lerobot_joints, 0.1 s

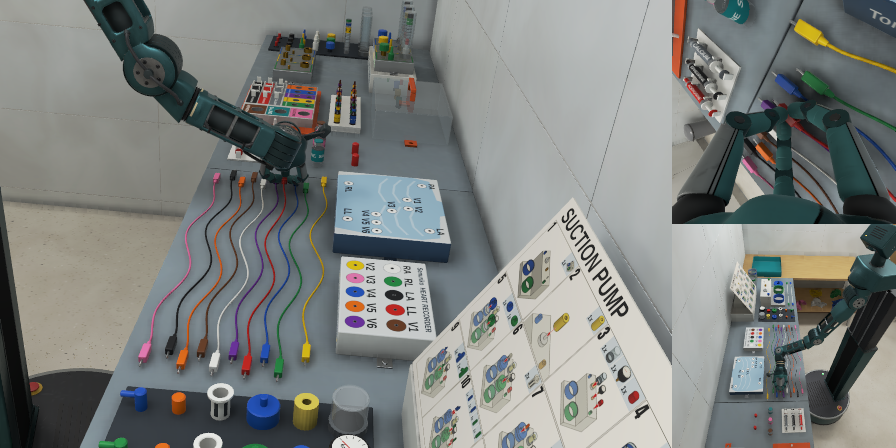R joints 9 22 44 79 -80 67, 506 124 34, 15 57 -81, -20 -78 -59, 5, tips 0 -4 150, 12 7 152, -12 7 152. Torso joints 808. Base. Camera 242 -1289 705, 23 85 -48, 97 -22 9
{"j1.pos": 9.5, "j2.pos": 21.6, "j3.pos": 44.2, "j4.pos": 79.2, "j5.pos": -80.0, "j6.pos": 67.2, "grip.pos": 3, "thumb_x.pos": 0.0, "thumb_y.pos": -4.3, "thumb_z.pos": 150.1, "index_x.pos": 11.9, "index_y.pos": 6.9, "index_z.pos": 152.0, "middle_x.pos": -12.1, "middle_y.pos": 7.0, "middle_z.pos": 151.8, "t1.pos": 808.1, "forward.pos": 0.0, "left.pos": 0.0, "turn_left.pos": 0.0}

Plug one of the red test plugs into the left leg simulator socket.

{"j1.pos": 9.5, "j2.pos": 20.6, "j3.pos": 47.8, "j4.pos": 78.9, "j5.pos": -80.5, "j6.pos": 69.9, "grip.pos": 0, "thumb_x.pos": 0.0, "thumb_y.pos": 0.7, "thumb_z.pos": 147.1, "index_x.pos": -0.1, "index_y.pos": -0.1, "index_z.pos": 145.0, "middle_x.pos": -0.1, "middle_y.pos": 0.0, "middle_z.pos": 144.8, "t1.pos": 808.3, "forward.pos": -0.1, "left.pos": 0.0, "turn_left.pos": 0.0}
